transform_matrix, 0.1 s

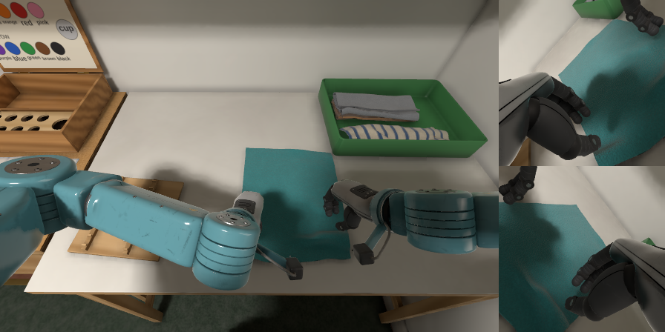R 394 -182 57, 1 1 -100, 95 31 1, 17, tips 15 31 124, 21 63 125, 4 63 125. L 373 -3 54, 4 -1 -100, -99 12 -4, 29, tips 15 -25 124, 21 -69 125, 4 -69 125. Base. Head 0 52. Camera 166 0 520, 62 0 -78, 0 -100 0
right matrix: -0.308 0.951 0.009 0.394 0.951 0.308 0.005 -0.182 0.002 0.010 -1.000 0.057; gripper: 0.017; thumb: 0.015 0.031 0.124; index: 0.021 0.063 0.125; middle: 0.004 0.063 0.125
left matrix: -0.123 -0.992 0.036 0.373 -0.992 0.123 -0.008 -0.003 0.004 -0.037 -0.999 0.054; gripper: 0.029; thumb: 0.015 -0.025 0.124; index: 0.021 -0.069 0.125; middle: 0.004 -0.069 0.125
base: 0.000 0.000 0.000
head: 0.000 0.901

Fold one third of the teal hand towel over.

right matrix: -0.250 0.968 0.002 0.415 0.968 0.250 0.000 -0.186 0.000 0.002 -1.000 0.073; gripper: 0.030; thumb: 0.015 0.022 0.124; index: 0.021 0.071 0.125; middle: 0.004 0.071 0.125
left matrix: -0.115 -0.993 0.035 0.388 -0.993 0.115 -0.003 -0.005 -0.001 -0.035 -0.999 0.076; gripper: 0.042; thumb: 0.015 -0.018 0.124; index: 0.021 -0.076 0.126; middle: 0.004 -0.076 0.125
